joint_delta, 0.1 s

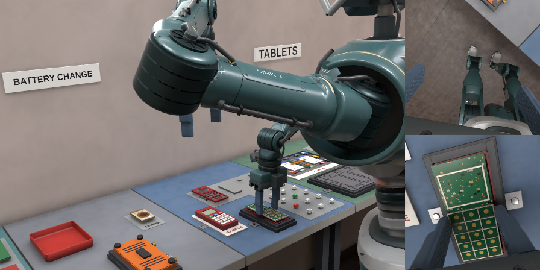R joints 63 56 -98 121 -122 71 -82, 336 -203 860, 5 3 -100, -44 -90 -5, 53. L joints 117 55 -86 123 118 -103 72, 327 202 1211, -1 0 -100, 0 -100 0, 110. Torso joints 478. Base. Camera -45 920 1401, 45 -86 -26, -89 -45 -4

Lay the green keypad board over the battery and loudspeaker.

R499500500499499499500496 B500500500
